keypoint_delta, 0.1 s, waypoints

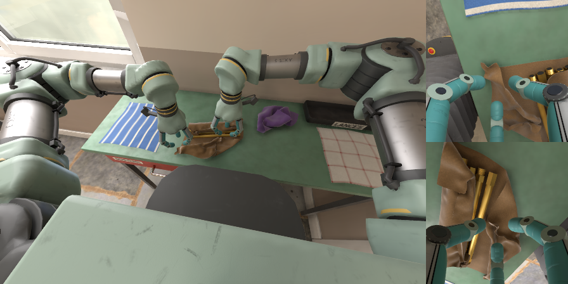R 52 427 341, 0 100 -1, -16 -1 -99, 35, tips 0 -25 147, 22 13 147, -22 13 146. L -129 436 301, 0 100 0, -19 0 98, 36, tips 0 26 147, 23 -13 147, -22 -13 146. Base. Head 10 56. Camera 1247, 0 83 56, 100 0 0

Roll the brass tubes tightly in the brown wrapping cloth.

R500502499501500497499500507t500501499i498499499m500499500 L500501500499499503501499495t500500499i500500500m500500500 B500499500 E498500
